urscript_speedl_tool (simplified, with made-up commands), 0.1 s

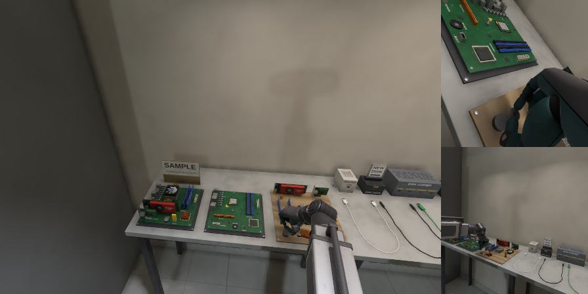R 275 746 578, 0 100 0, -40 0 92, 0, tips 18 33 104, 18 61 104, 7 32 72, -8 28 67, -17 31 59. Base. Camera 782, 0 52 85, 100 0 0

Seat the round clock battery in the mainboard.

speedl(in_tool([0.190, 0.126, -0.008, 0.00, 0.01, -0.27]), a=5)
rq_move(255)
set_thumb([0.000, 0.000, 0.000])
set_index([0.000, 0.000, 0.000])
set_middle([0.000, 0.000, 0.000])
set_ring([0.000, 0.000, 0.000])
set_little([0.000, 0.000, 0.000])
set_base([0.000, 0.000, 0.00])
